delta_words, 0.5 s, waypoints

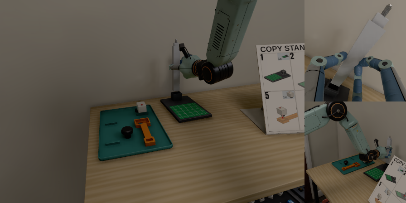R 107 179 814, -35 12 93, 93 0 36, 22, tips 0 -28 147, 7 12 141, -7 12 141. Base. Camera 355, -2 39 92, 100 4 0

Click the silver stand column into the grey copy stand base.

R right 2 down 4 near 2 tipnear 1 close 15t500526488i489485490m512485490 B500500500
